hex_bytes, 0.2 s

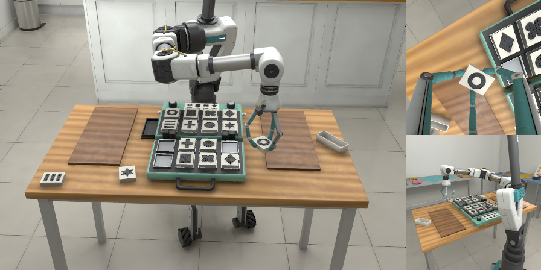R 218 875 1332, 1 100 -1, -52 1 86, 55, tips 0 -30 198, 32 16 199, -32 16 199. Base. Camera 976, 0 53 85, 100 0 0

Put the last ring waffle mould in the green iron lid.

A158EC7EB7F58078FBC59800800800800800800800800800800800800
